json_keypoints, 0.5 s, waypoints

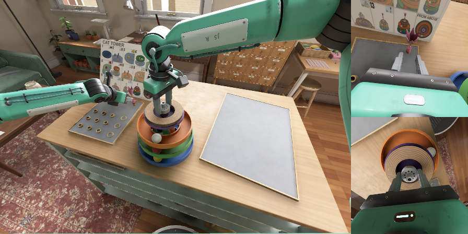R 522 43 220, 0 0 -100, -78 62 0, 44. L 730 255 92, 67 -24 -70, -35 -94 -1, 35. Base. Camera 137 2 559, 70 0 -71, 0 -100 0
{"right": {"points": [522.0, 43.0, 339.7, 547.3, 23.1, 219.7, 497.1, 63.0, 219.7]}, "left": {"points": [649.6, 283.5, 176.4, 720.1, 228.7, 91.5, 739.4, 280.7, 92.1]}, "base": [0.0, 0.0, 0.000]}

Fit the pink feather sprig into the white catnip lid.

{"right": {"points": [521.4, 43.2, 338.7, 519.8, 13.1, 218.7, 524.8, 73.3, 218.7]}, "left": {"points": [649.6, 283.6, 176.4, 720.1, 228.9, 91.5, 739.4, 280.9, 92.1]}, "base": [0.1, 0.0, 0.000]}
